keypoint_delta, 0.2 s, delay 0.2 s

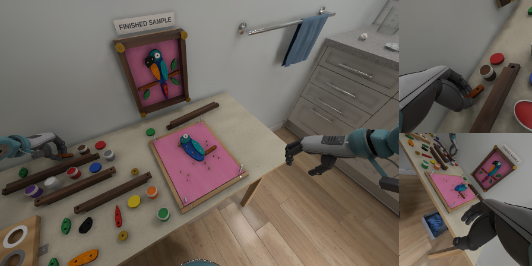R 290 411 238, 0 100 0, -77 0 64, 44, tips 15 17 125, 23 75 125, 6 76 126. L -531 523 351, 0 100 0, 14 0 -99, 11, tips 15 -34 124, 24 -59 125, 7 -60 125. Base. Head 0 49. Camera 557, 0 75 66, 100 0 0

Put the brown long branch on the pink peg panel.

R500500500t500500500i500499500m500500500 L500484500498500511502500489t500496499i500502499m500501499 B500500500 E500500
